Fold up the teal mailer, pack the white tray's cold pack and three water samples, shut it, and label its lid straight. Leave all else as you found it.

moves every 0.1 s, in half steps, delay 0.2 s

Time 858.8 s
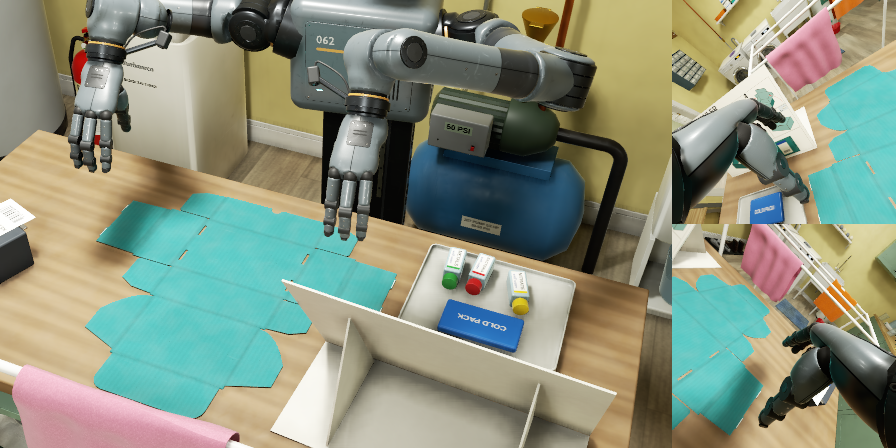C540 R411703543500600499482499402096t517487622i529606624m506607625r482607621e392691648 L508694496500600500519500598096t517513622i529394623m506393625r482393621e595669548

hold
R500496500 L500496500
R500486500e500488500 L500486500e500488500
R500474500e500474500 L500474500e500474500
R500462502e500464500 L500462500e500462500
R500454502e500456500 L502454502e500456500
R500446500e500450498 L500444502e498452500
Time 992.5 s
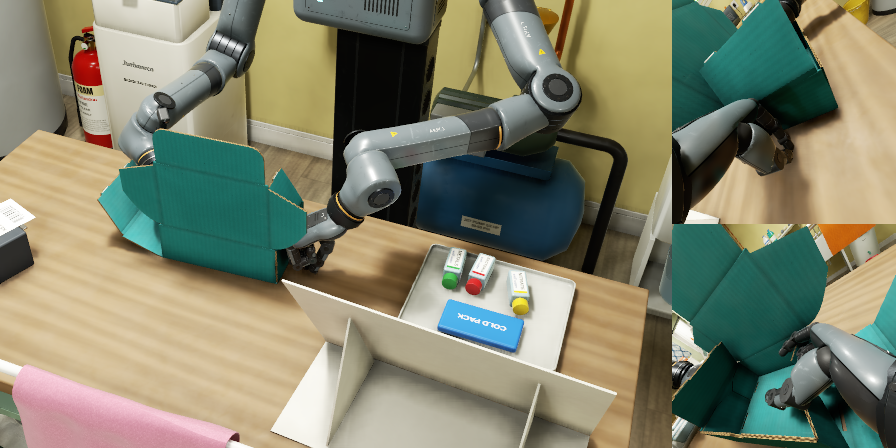C540 R448734537590526464461509408036t518511624i527584625m506544573r487541565e447722659 L494746519501600498600499500000t515463622i524452623m506455563r486458556e594686559

L494528501t502490498
L494518501i500506498
L492506501t502490498
L494496499
L494488499t503491498
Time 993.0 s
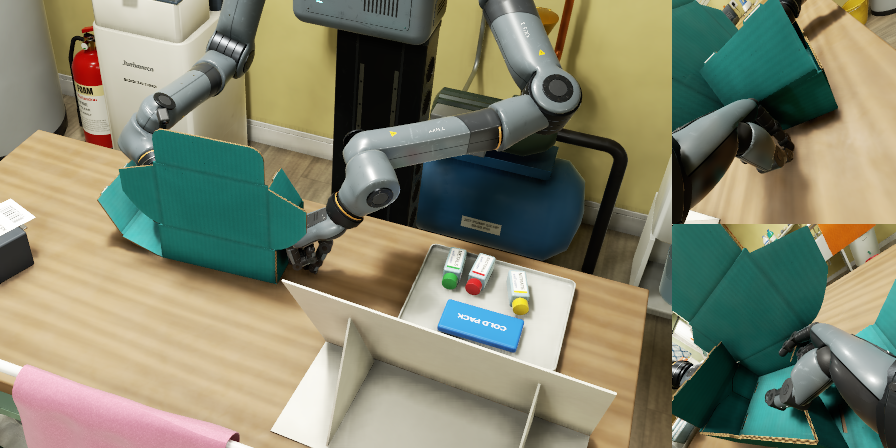C540 R448734536590526464461509408037t518510623i527583625m506544573r487541565e447722660 L494746519501600499600499500000t515462623i524453624m506455563r486458556e594686559

R498518498 Lt503494498i500504498m500500501r500500501
Lm500501502r500500502
Lt502495499i500503499m500501504r500501503
R498502498500500500500 Lm500501504r500501503 B500500500
Lt502494498m500500503r500501503
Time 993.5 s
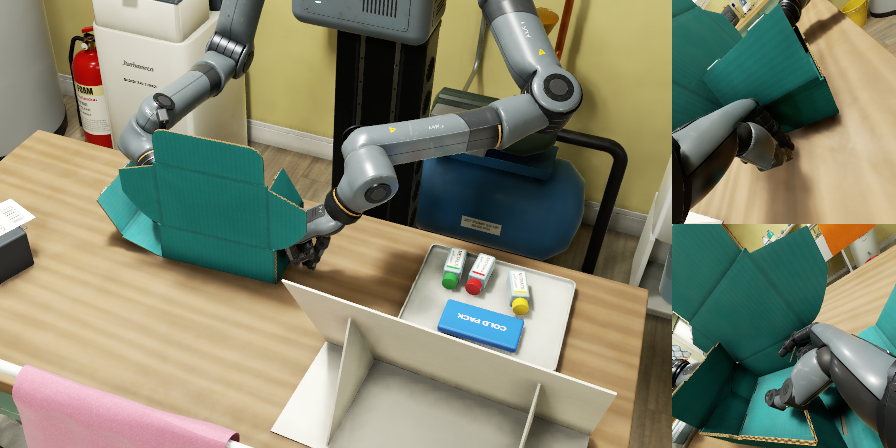C540 R448734536589526464461509408036t518510623i527582625m506543572r487541565e447722660 L493744519501600499600499500000t515462623i523453624m506455564r487458557e595685558

Rm500500501 L498502498t502495498i500502499m500500502
R500506498 Lt502494498i500504498
L500502500500500500500t502493498i500505498m500500499r500500499
Lt501498499i500499500
R500508498 Lt501498499i500497500m500500501r500500501
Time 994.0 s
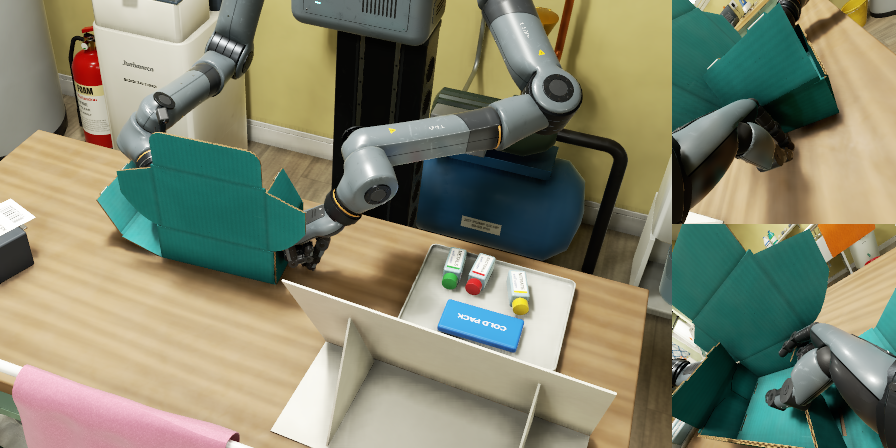C540 R448734536589527464460508409036t518510623i527582625m506543573r487541565e447722660 L493744519502600499600498500000t515461623i523453624m506456568r487459561e595685558

R502516500503500496500 L500500502t501498499m500500503
R504524501505500493500 L499496504i500498500r500500502
R504526503 L500488502t501496499m500500501
L500480500
L498478498m500500499r500500499
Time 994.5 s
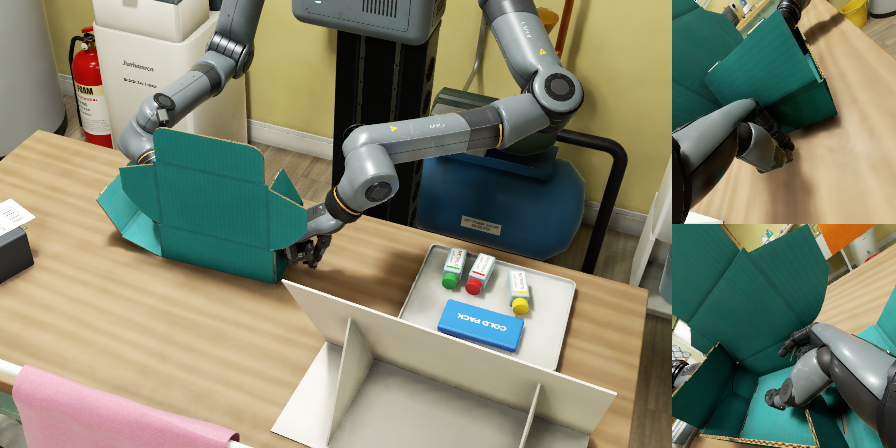C540 R448734536590526464461510409036t519510624i527582625m506543573r487541565e447722660 L494743520501600499600499500000t515463623i523453624m506456570r487459562e595685558

L499478496
L499478496t501497499
L496478497
L496488497
L499498496
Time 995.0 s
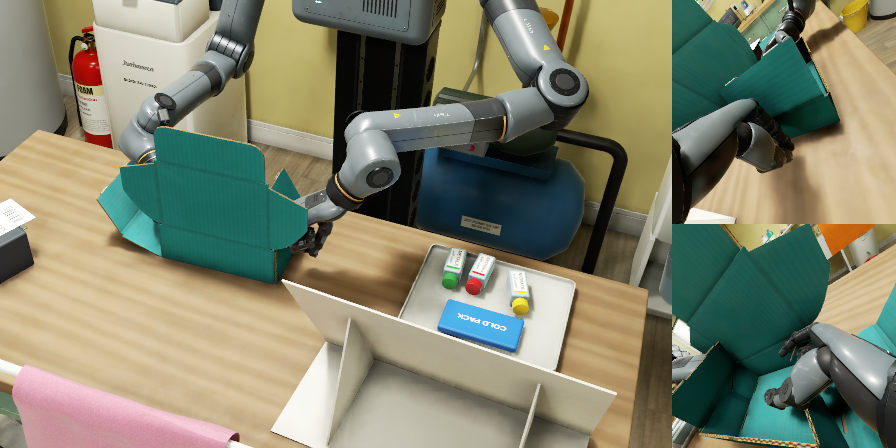C540 R448734536589527464460509409036t519511624i527582625m506543573r487541565e447722660 L494737520501600499600499500000t514462623i523453624m506456569r487459561e596683558

hold
hold
Li500498500
Lt501500499i500495501m500500501r500500501
Lt501505500i501486503m500500502r500501503
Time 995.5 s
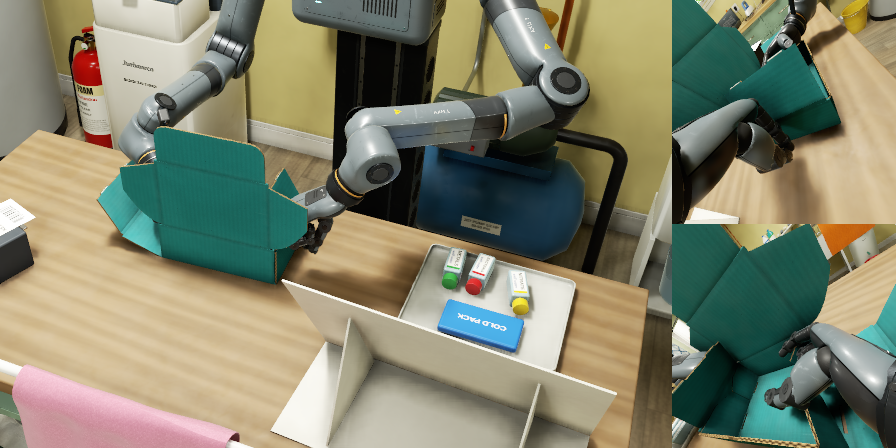C540 R448734536589527464460509409036t519511624i527582625m506543573r487541565e447722660 L494735520501600499600499500000t514463623i523453624m506456569r487459561e597682557

Lt501509500i502480503r500501505
Li501484501m500500502
Li501492499m500500503
Lt501501500i500498498m500500505r500500501
Lm500500503
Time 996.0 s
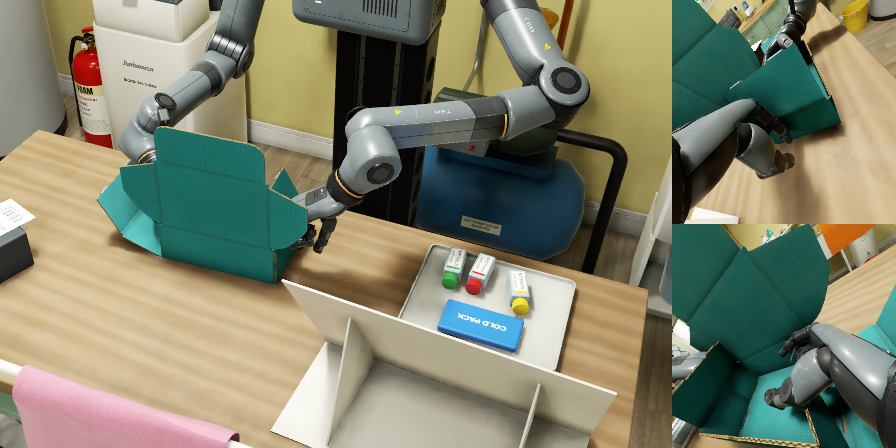C540 R448734536589527464460509409036t519511624i527582625m506543573r487541565e447722660 L494735520501600499600499500007t515471623i525439626m506456571r487460566e597682557

Lt501499501
hold
L492502499i500495501
Lt501499500
Li501494501
hold
L492498499i501494501
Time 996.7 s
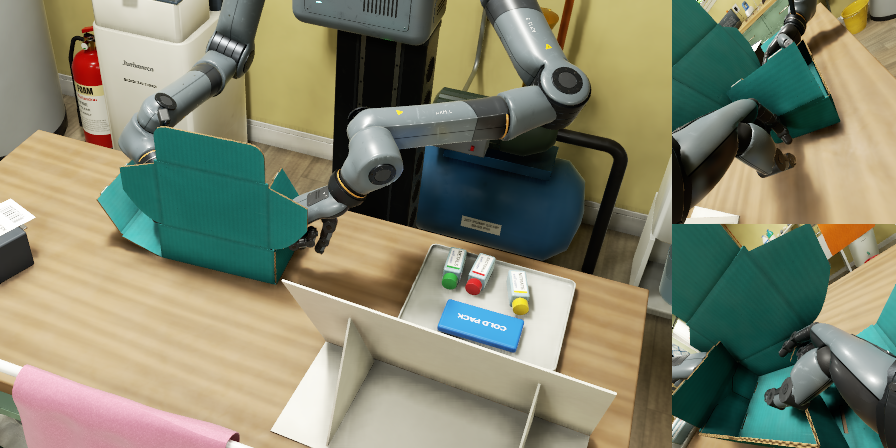C540 R448734536589527464460509409036t519511624i527582625m506543573r487541565e447722660 L495735520501600499600499500006t516470624i525440624m506457575r487460567e597682558

L492496499i501493502
hold
L492500499
hold
R498522500
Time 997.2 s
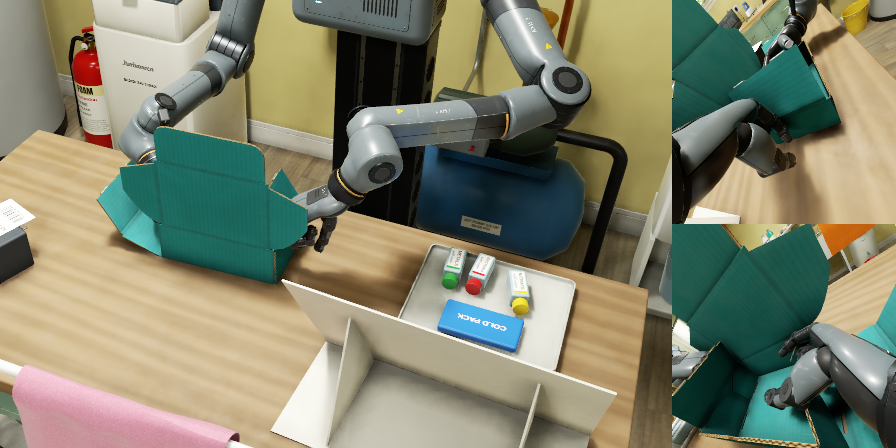C540 R448734536589527464460509409036t519511624i527582625m506543573r487541565e447722660 L494735520501600499600499500007t517470624i525437625m506457575r487460567e597682557

Lt500498500i500502500
Lt500495500i500506500
Li500507499
Lt500496500i500507499
Lt500496500i500506500
Lt500496500i500505500
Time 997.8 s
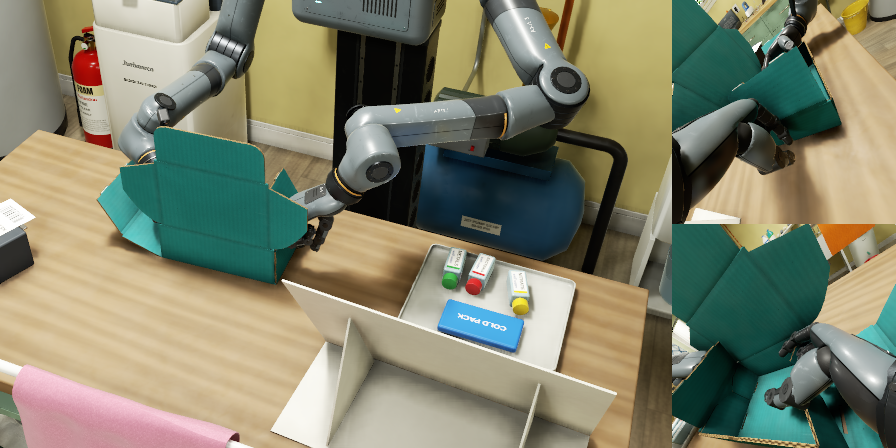C540 R448734536589527464460509409036t519511624i527582625m506543573r487541565e447722660 L494734520501600499600499499000t517466624i524442625m506457575r487460567e597682557

Lt500496500i500505500
Lt500496500
Lt500498500
Lt500492497i499510496m500500499r500500499
Lt502482493i499518492m500500497r500500497
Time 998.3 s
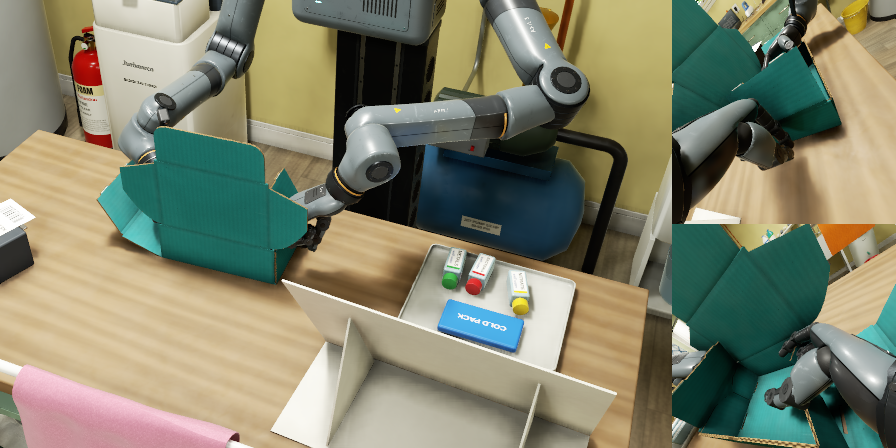C540 R448734536589527464460509409036t519511624i527582625m506543573r487541565e447722660 L494734520501600499600499500000t517461624i524448625m506457575r487460567e597682557

Lt503475489i498525487
Lt503484494i499516493m500500497r500500497
Lt502494498i499507497m500500497r500500497
Lt502500500i500501500m500500497r500500497
Lt502501500i500497501m500500497
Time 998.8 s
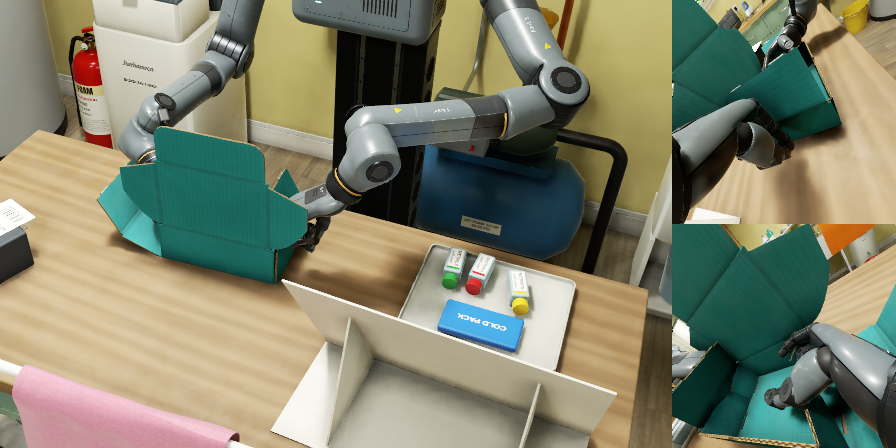C540 R448734536589527464460509409036t519511624i527582625m506543573r487541565e447722660 L494734520501600499600499500000t514458623i524452624m506457571r487460563e597682557

Lm500499500r500499500
Lt502496499i500499500m500500502r500499502
Lt501495499i500502499
Lm500500501r500500501
Lt501497499i500499500
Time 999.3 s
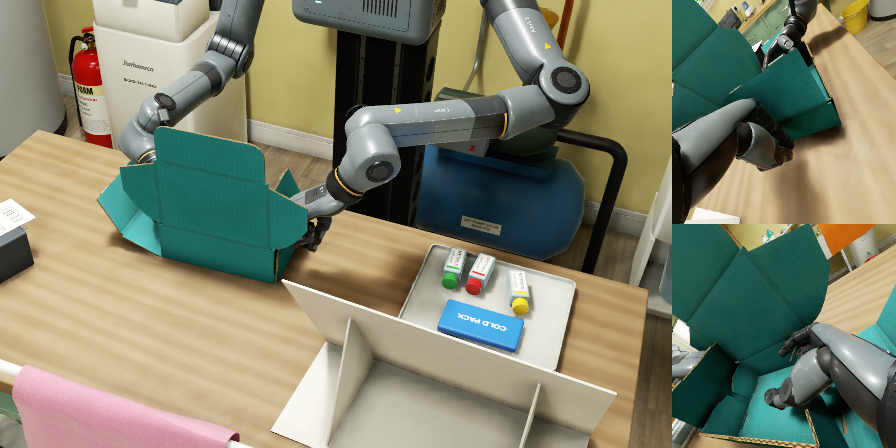C540 R448734536589527464460509409036t519511624i527582625m506543573r487541565e447722660 L494734520501600499600499500000t515461623i524451625m506457570r487459562e597682557

Lt501498500i500498501m500499501r500500501
L496506497m500500502r500500502
L496514497t501497499i500499500m500500503
L498522498m500500502
L498524498
L496522497m500499500
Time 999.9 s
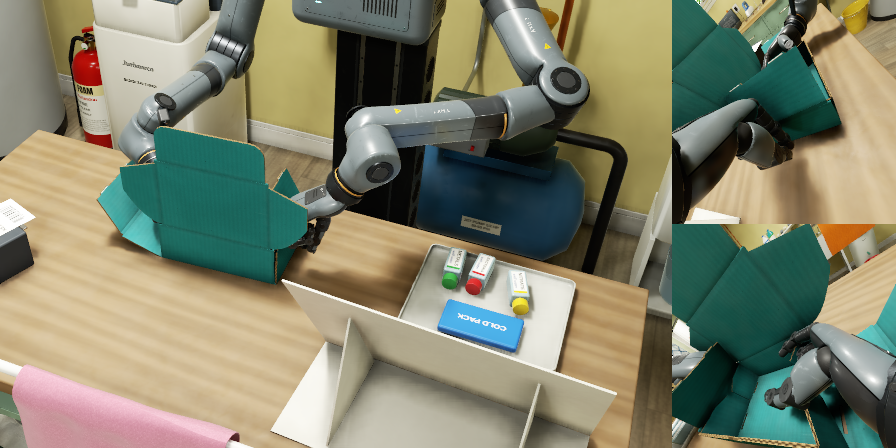C540 R448734536589527464460509409036t519511624i527582625m506543573r487541565e447722660 L494735520501600499600499500000t515460624i524450625m506457571r487459564e596682557

L496522497
L496520497
L496512497m500500501
hold
hold
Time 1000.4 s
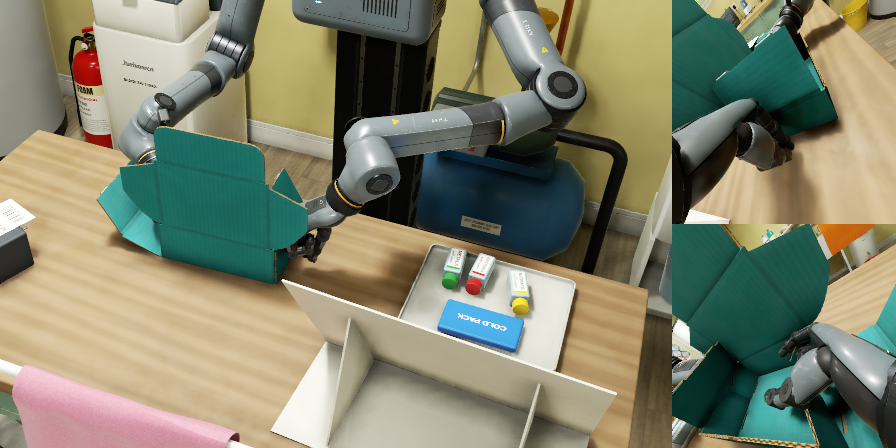C540 R448734536589527464460509409036t519511624i527582625m506543573r487541565e447722660 L494741520501600499600499500000t514461623i524452624m506456572r487459564e596684558

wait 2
Li500498500
L498506498t501498499
L498512498
L496520497t501497499
L496524497i500499500
L496524497t501496499m500500499r500500499
L496524497
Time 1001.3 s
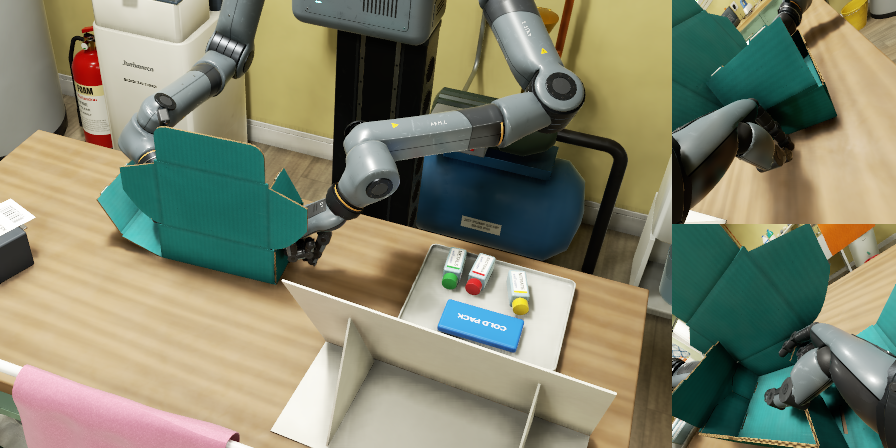C540 R448734536589527464460509409036t519511624i527582625m506543573r487541565e447722660 L494743520501600499600499500000t514461623i524452624m506457572r487459564e595685559

L496520497t501497499i500498500
L496516499
Lt502494498i500501499
Lt502489496i499506497m500500498r500500498
Lt502486495i499508495m500500497r500500497
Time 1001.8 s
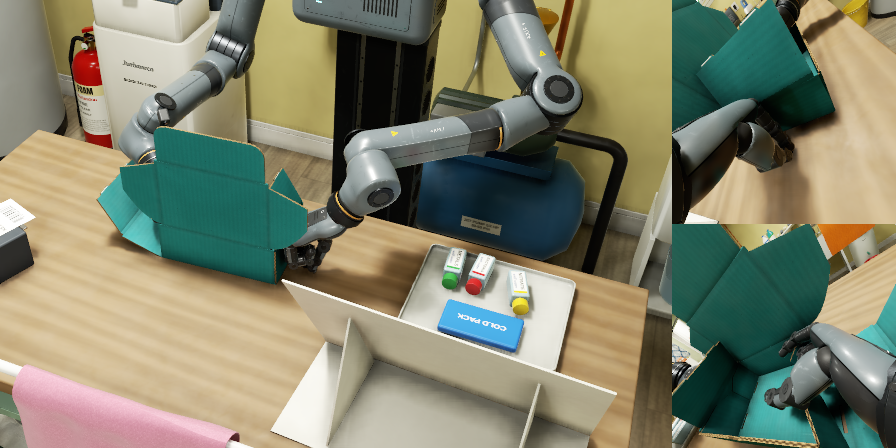C540 R448734536589527464460509409036t519511624i527582625m506543573r487541565e447722660 L494746520500600499600500500000t514461623i523453624m506457572r487459564e595686559

Li499508496m500500497
Lm500500497r500500497
Lt503486495i499510495m500500497
Lt504486495m500500497r500499497
L494514499t504488497i499509496m500500497
L496522499t505490497i500508496m500499498r500499498
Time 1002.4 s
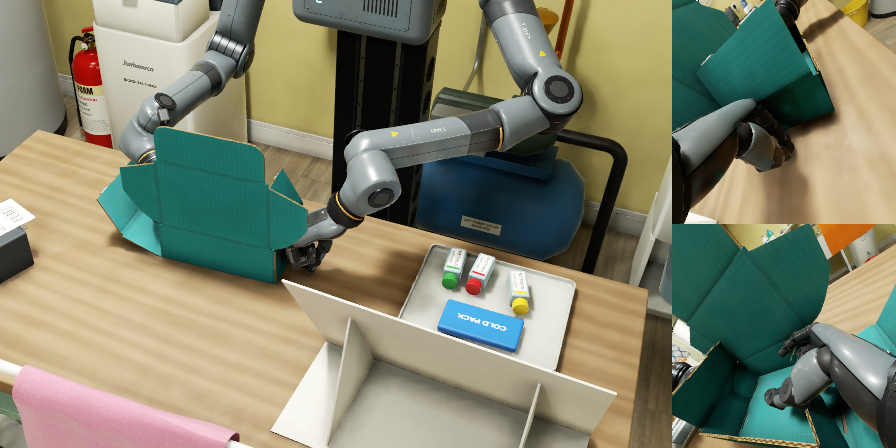C540 R448734536589527464460509409036t519511624i527582625m506543573r487541565e447722660 L494746520500600499600500500000t513458621i523453623m506456567r487459559e595686559

L496532499t505491498i500507497r500499499
L496542499m500499499r500499499
L496550499t505492498i500506497
hold
R499524494503498494500
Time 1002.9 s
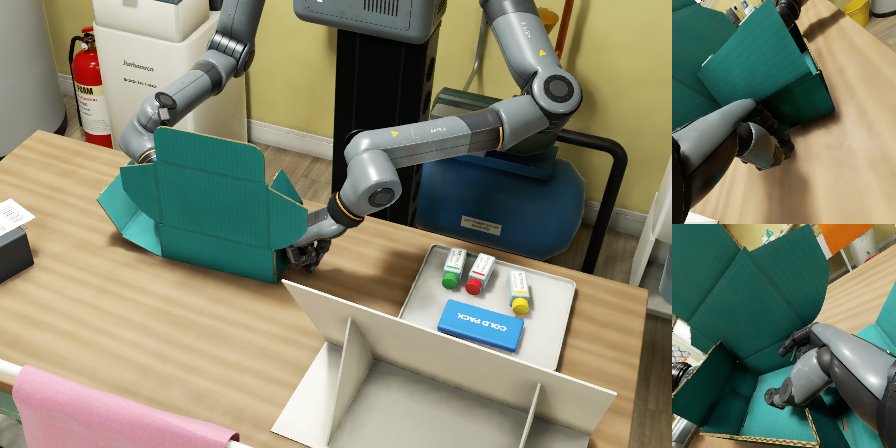C540 R448734537589527464460509409036t520511624i527583625m506543573r487541565e447722659 L494746520499600498600501500000t513457622i523453623m506455564r486457557e595687559

R497524493 L496550499i500507498
hold
hold
Lt504497500i500501499
Lt504498501i500501500m500501503r500501503
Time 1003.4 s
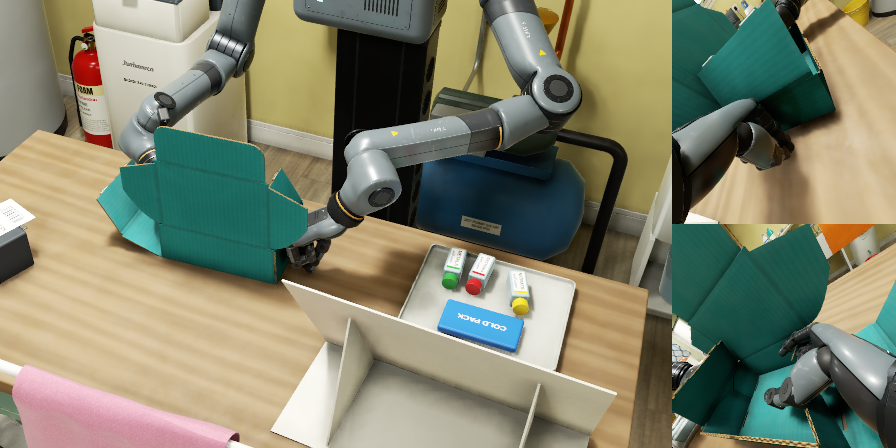C540 R448734537590527465461510408036t520511624i527583625m506543573r487541565e447722659 L494746520499600498600501500000t513457622i523453624m506455564r486457557e595687559

R499522494 L498552500m500501506r500502505
Lt504499500i500499500m500501507r500502506
R499524494 L498548500t504497500i500503499
R499530494 L500534500t504493498i499506497m500500501r500500501
R499532494 L502520500t504491498i499508497m500500497r500499498
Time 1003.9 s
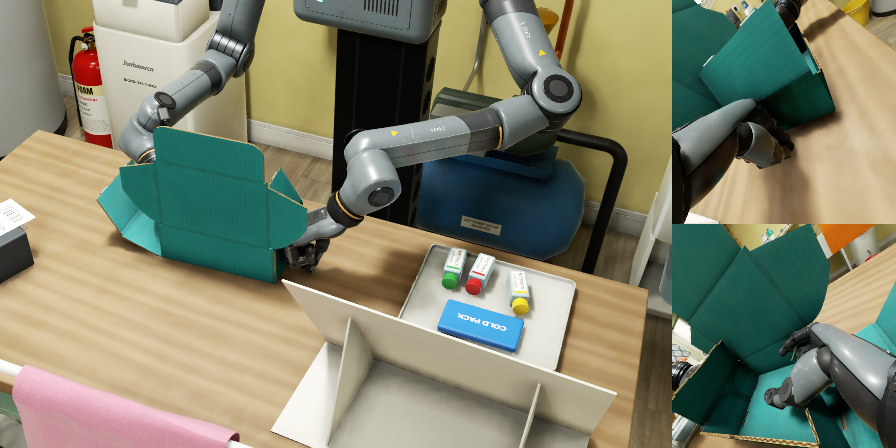C540 R448734537590527464461510409036t520511624i527583625m506543573r487541565e447722659 L494746520499600498600501500000t513458623i524451624m506457570r487459562e595687559

L502504500503500494500t504494498i499506497r500500497
R498532500 L504490501t505494498r500500498
L508478503t505498499i500502499m500500502r500501501
R500530502 L509474507t504500500i500497501m500500505r500501505
R500530500 L509478509t504507501i501486503m500499506r500500506
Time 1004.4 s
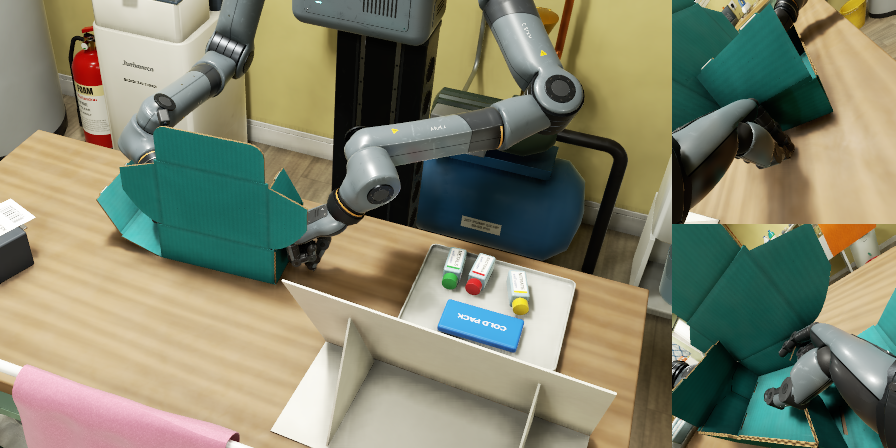C540 R448735536589527464461508408035t520511624i527582625m506543573r487541565e447722660 L495744521501600499600499499000t513458623i523454623m506457568r487459560e596686559

L505480509500496500500t504501500i501494501m500499505r500500505
L497486504497484506500t503506500i501490501
L489494502496472510500t501500500i500497500m500500501
R500530502 L488498500496468512500t500506500i501491500
L488498500494468511500t500501500i500497499
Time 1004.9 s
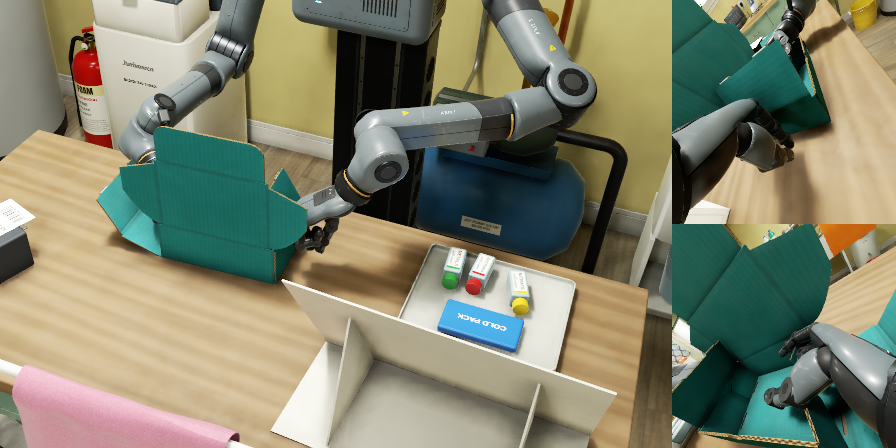C540 R448735536589527464461508408036t520511624i527582625m506543573r487541565e447722659 L496738524499600497600501508000t517463623i524446626m506456575r487460567e601684561

R498530502 L486496500494468511500t500507500i501493499
L486496500494468511500t500502500i500498500
L486494500494470511500t500507500i501490501
L486494500494470511500t500503500i501491501
L486496500494468509500t500508500i501486500e492540535
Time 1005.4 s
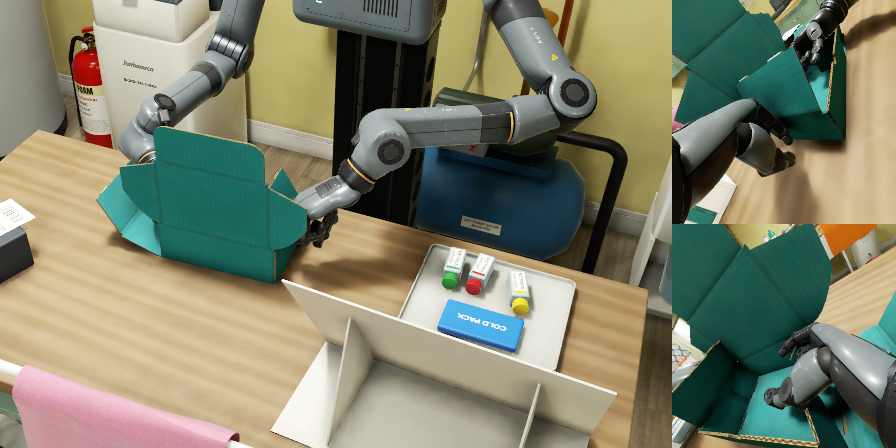C540 R448735536589527464461508408036t520511624i527583625m506543573r487541565e447722659 L494736524490599491592513537004t517469623i525441624m506456575r487460567e604692569

R498530502 L484494499494468511500t500502500i501490501e486542534
L484494499494470511500t500506500i502483501
L484494499494470509500t500503500i501486501
L486492500494468509500t500508500i502480500
L486492500492468511500t500503500i501485500
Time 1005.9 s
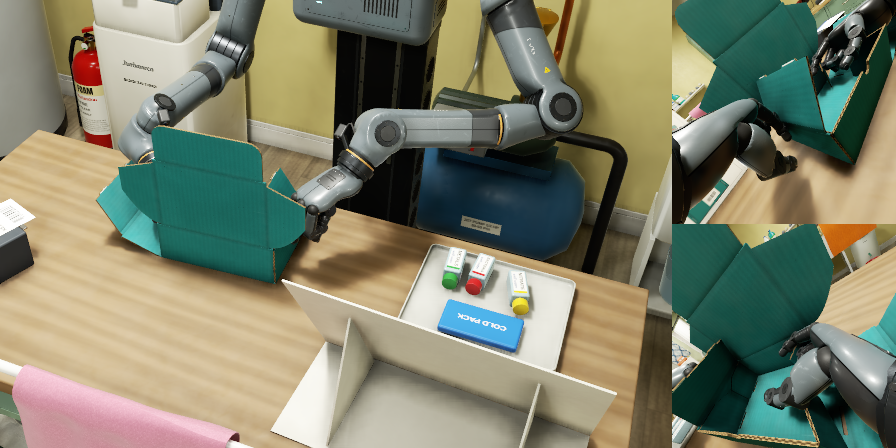C540 R448735536589527464461508408036t520511624i527583625m506543573r487541565e447722659 L493734524483597481575525562015t517476623i525433624m506456575r487460567e603703579

L486492500492470511500t500507500i502482499
R502532500 L490492498494470509500t500504500i501487500
L492494499494470509500t500509500i502484499
L494496499494470509500t500508500i501486499
L498498502494468509500
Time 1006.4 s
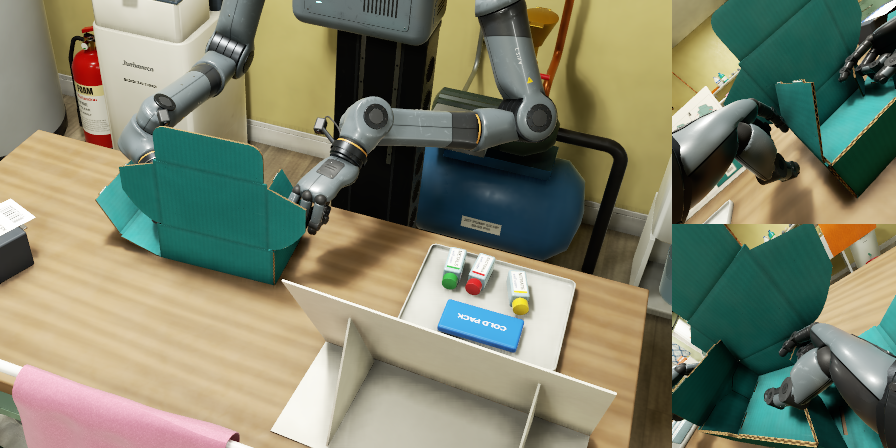C540 R448735536589527464461508408036t520511624i527583625m506543573r487541565e447722659 L492730524480593470550536579032t517484623i527414624m506456575r487460567e595714590

L500496502494468509500i499504501
L499498504494468509500i499511502
R500530502 L502498502494472509500t500501500i499511502e476512525
L500500500497484506500
hold
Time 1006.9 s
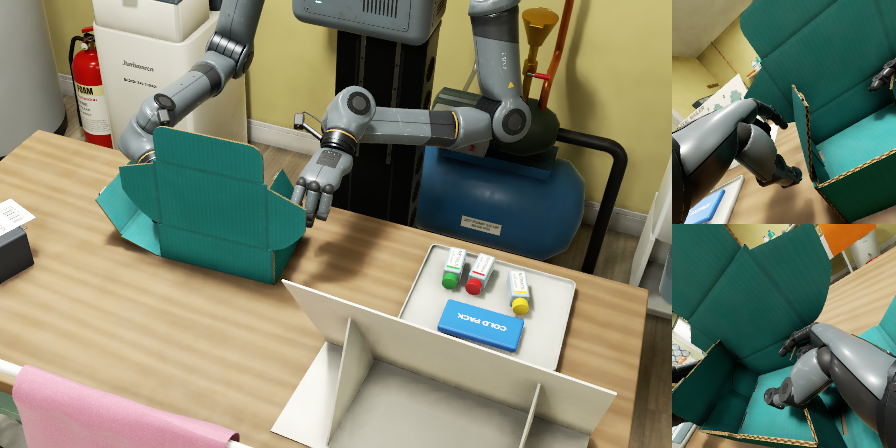C540 R448735536589527464461508408036t520511624i527583625m506543573r487541565e447722659 L493728525481589459520544587041t517491623i527412625m506456575r487460567e586720600

L497504495
hold
hold
R500530502
L497504495
L497506493
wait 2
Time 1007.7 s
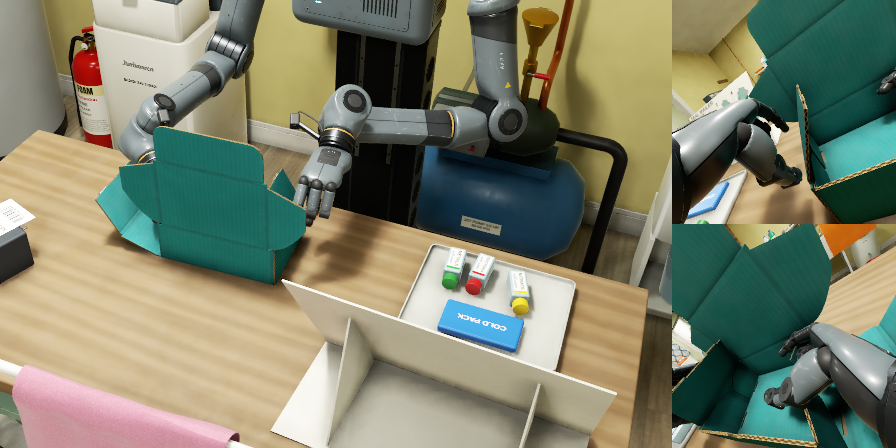C540 R448735536589527464461508408036t520511624i527583625m506543573r487541565e447722659 L493728525482589458516545588040t516492623i527416625m506456575r487460567e585721602

R497504495500500500500
hold
hold
hold
R502508500 Lt501500500
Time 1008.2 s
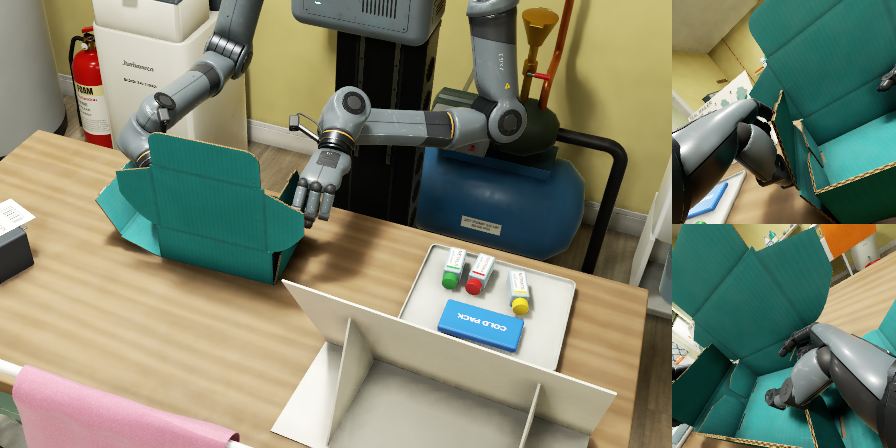C540 R448734535589529464461507408036t518511624i527583625m506543573r487541565e447722660 L493729525482589458516545588040t516492623i527416625m506456575r487460567e585721602

R500500498500500500500
hold
hold
Ri500499500
R500500500500500500500
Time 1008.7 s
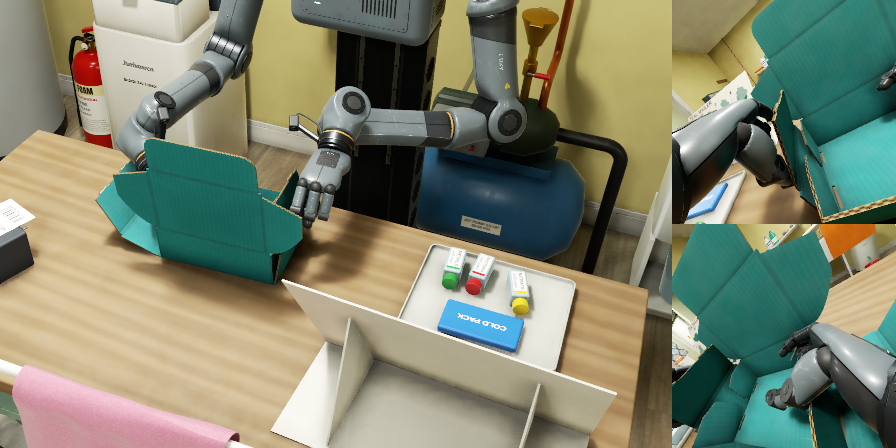C540 R447734535589529464460507408036t518511623i527583625m506543573r487541565e447722660 L493729524482589458516545588040t517492623i527416625m506456575r487460567e585721602

Lt501499500
hold
hold
hold
R500506500
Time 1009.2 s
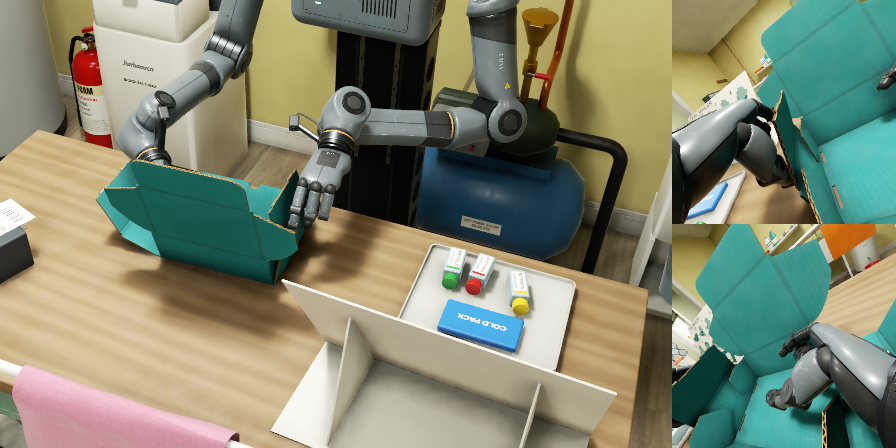C540 R447733535588529464460507408036t517511623i527582625m506543573r487541565e447722660 L493729525482589458516545588039t517491623i527416625m506456575r487460567e585721602

R502520500503500494500t500499500i500500501
R504536503506500489500t499498500i500501500m500500501r500500501
R501536504508500489500t499497500i500502500
Rt500498500m500500501 L496502497
R488526500i500504500
hold
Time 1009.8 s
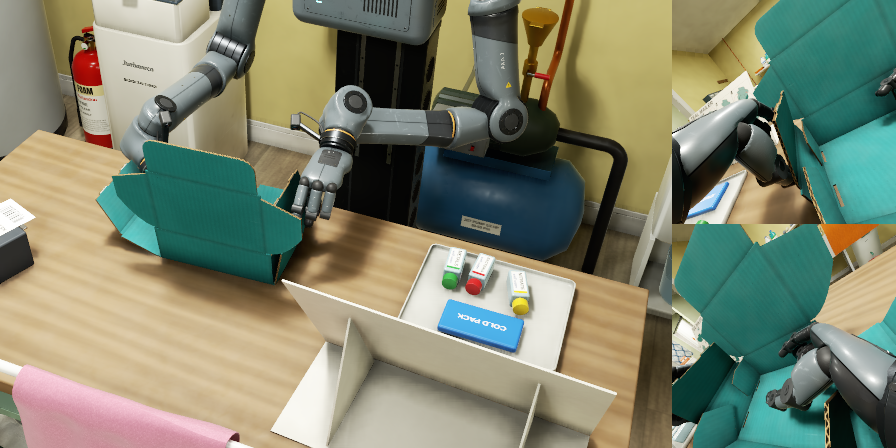C540 R450735536590526465462508408037t517509623i527581625m506543574r487541566e448722659 L494728525481589458516545588039t517491623i527416625m506456575r487460567e585721602

Ri500501500 L491496503496510497500t500501500
L485494506493520495500
L481496505493526493500
L477498502495526491500
L482500501498524488500i500500499
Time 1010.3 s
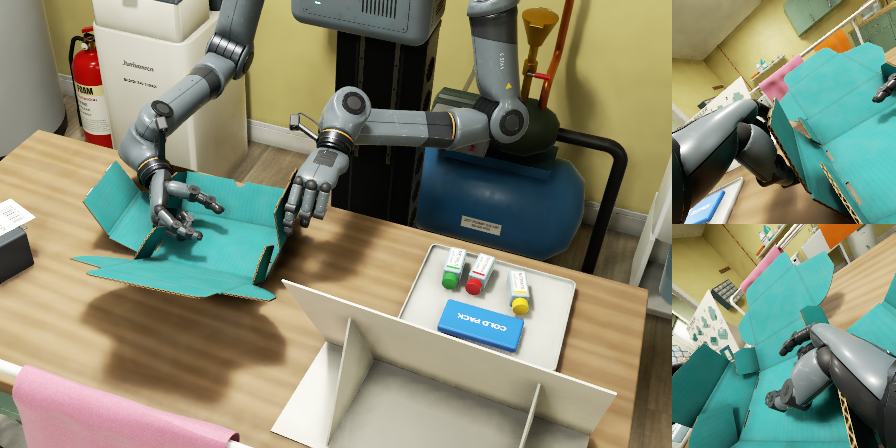C540 R448738536590525465461512409040t517508623i527585625m506543574r487541566e448722659 L491728525481588457523547585039t517491623i527416625m506456575r487460567e586720600

L488500502500522486500
L494500501500516490500
hold
hold
hold
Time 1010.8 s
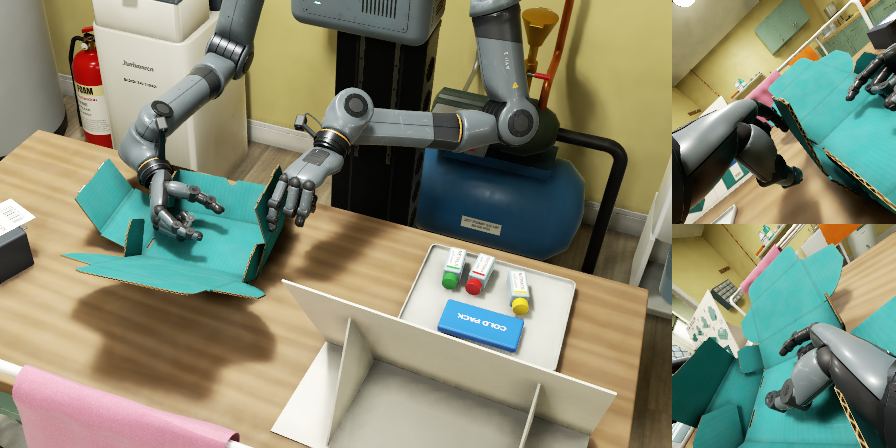C540 R448738536590525465461512409040t517508623i527585625m506543574r487541566e448722659 L487728525481589459545545577040t517492623i527416624m506456575r487460567e589717594

Li500501501
R502500502
R502498502 L501498504
R502498502 L503496505
R502498502 L502498502
hold
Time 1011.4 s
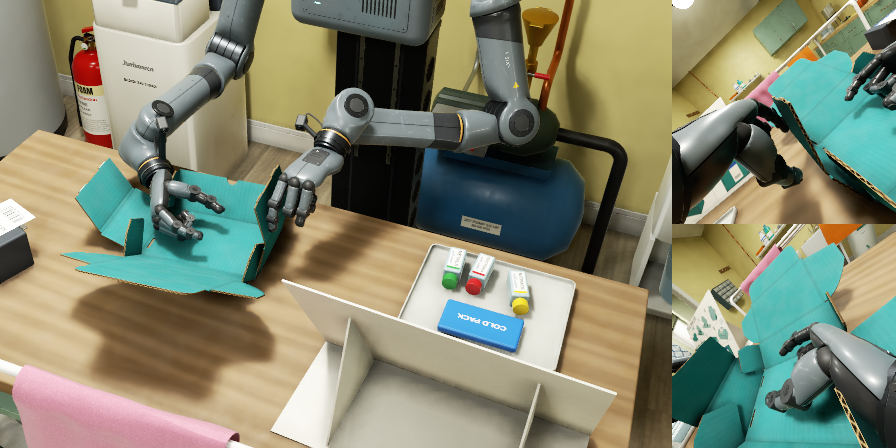C540 R448738536590525465461512409040t517508623i527585625m506543574r487541566e448722660 L487727526481589459545545577040t517492623i527416625m506456575r487460567e589717594

Li500499500
L500500500
R500484500 L510482504
R498460498 L521456505e516492490
R498444498 L525438508e514490486
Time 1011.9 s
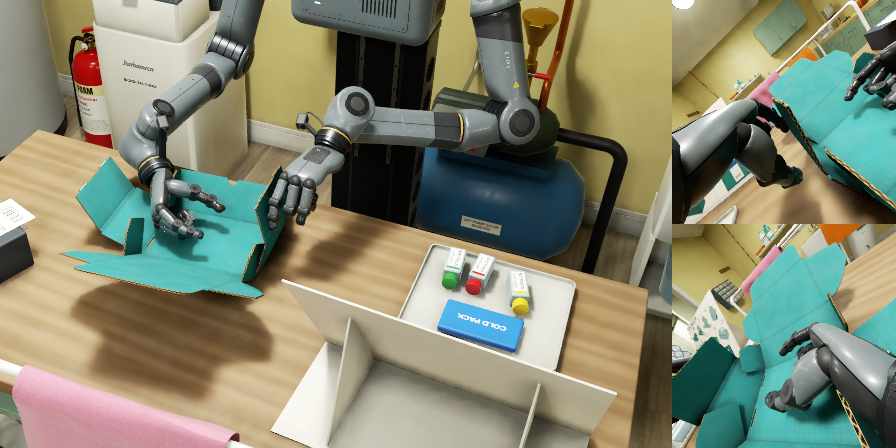C540 R448738536590525465461512409040t517508623i527585625m506543574r487541566e448722660 L487727526481589459545545577040t517492623i527416625m506456575r487460567e590717594

R500442498 L520432511e506492485
R499442496 L516432515e498494486
R499444496i500499500 L512432516t500499500e493494483
R498454489495494507500t500502500i500498500 L501448518499508496500i500501500
R497470481487486516500t500510500i499491500m500500499r500500499 L486474524496520487500t500495500i500505499m500500499r500500498
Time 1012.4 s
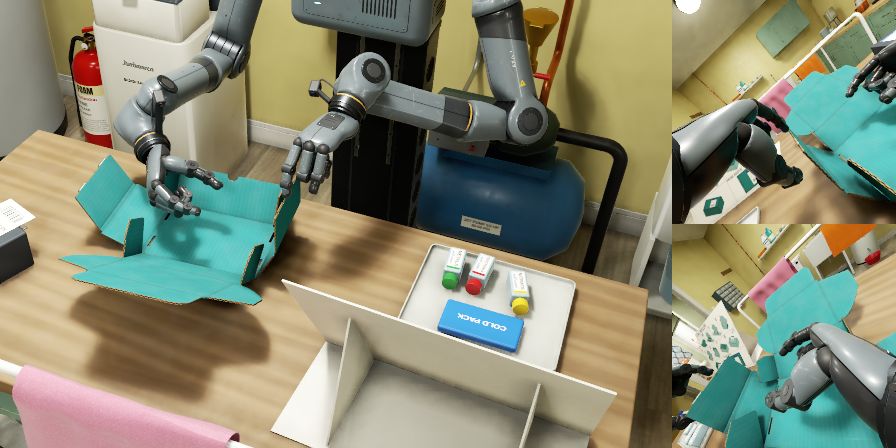C540 R448723536590525465461512409040t517508623i527585625m506543574r487541566e446722660 L493710529481589459545545577040t517492623i527416625m506456575r487460567e592715591

R496480475484482522500t500502500i500497500m500500501r500499500 L479488527495528483500t500497500i500502500m500501500r500500499
R494484475484480524500 L478492527494530485500t500496500i500505500r500500501
R496482475482480525500t500507500i499492499m500500499r500500499 L478492527494532485500t500497500i500505500m500500501r500500501
R500484478482482525500t500501500i500496500m500501500r500500501 L479492527495532483500
R503486478484482526500t500503500i500495500r500500501 L482494525495530483500t499497500i499505500
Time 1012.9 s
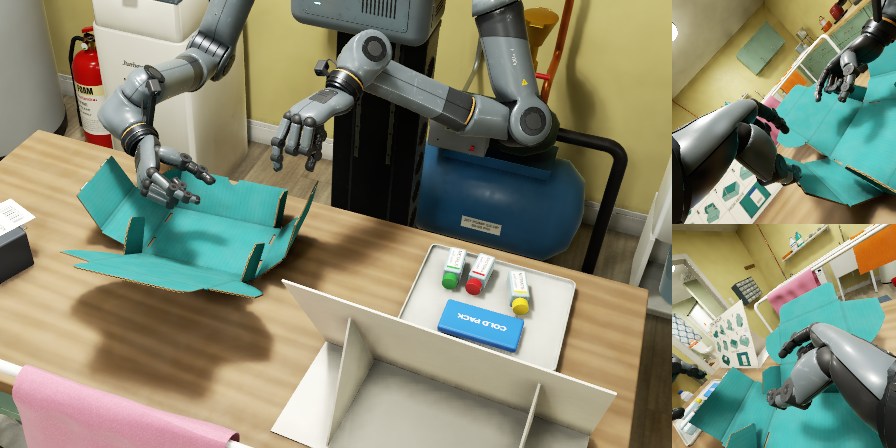C540 R447716530589537474474495404034t517512623i527580625m506543575r487540566e438719652 L488704536482589459565542563033t517488623i527420625m506457575r487460567e592712584

R507488479484480524500m500500501r500500501 L482500523494530485500t499496500i499504500
R511492480484480524500t500509499i499491498m500500499r500500499 L484508522494530485500i500505500
R513494480482482523500t500502500i500497500m500499500r500501500 L491514521494530485500t500495500i499504500
R517496482482482525500t500504500i500496500r500500501 L493520519494530485500i499505500
R521498485484482526500t500503500i500498501m500500501r500500501 L495526517494530485500t500495500i499504500
